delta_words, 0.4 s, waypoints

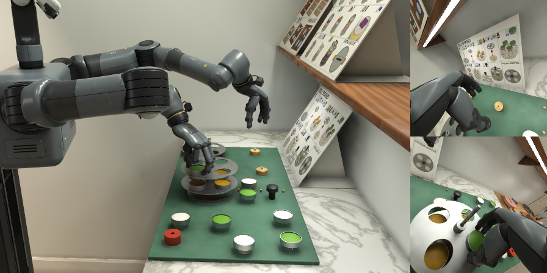R -22 442 1086, 0 100 1, 77 1 -64, 52, tips 17 12 124, 27 80 125, 6 80 125, -13 42 57. L 168 345 1237, 0 100 0, -65 0 -76, 59, tips 16 -9 123, 27 -85 125, 6 -84 124, -13 -40 67. Base. Camera 561, 0 31 95, 100 0 0

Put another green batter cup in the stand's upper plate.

R right 26 up 40 near 29 ccw 7 open 9t500497500i500505500m500504500r500499509 L right 0 close 1t500500500i500500500m500500500r500499499 B500500500
